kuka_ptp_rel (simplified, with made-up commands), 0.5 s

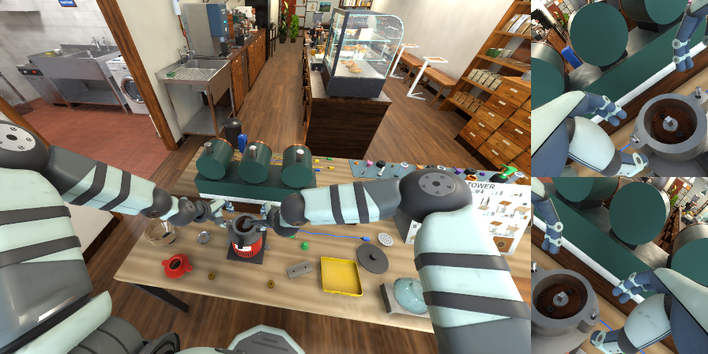R joints 108 5 66 109 51 30 12, 464 84 1012, -2 32 -95, 100 7 1, 49, tips 13 8 104, 20 70 105, 5 70 106, -9 34 55. L joints 140 36 3 130 -3 23 -22, 454 209 1007, 1 -34 -94, -100 -4 1, 49, tips 13 -9 104, 20 -70 106, 5 -71 105, -8 -34 55. Torso joints 828. Base. Head 10 45. Camera 135 17 1564, 69 12 -71, 17 -98 0

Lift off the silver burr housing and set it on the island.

R: PTP_REL {A1 -0.36, A2 -1.79, A3 0.55, A4 -1.17, A5 0.87, A6 0.13, A7 2.49}
R: GRIP(49.4)
L: PTP_REL {A1 0.03, A2 0.06, A3 -0.05, A4 0.03, A5 -0.04, A6 0.01, A7 -0.07}
L: GRIP(49.3)
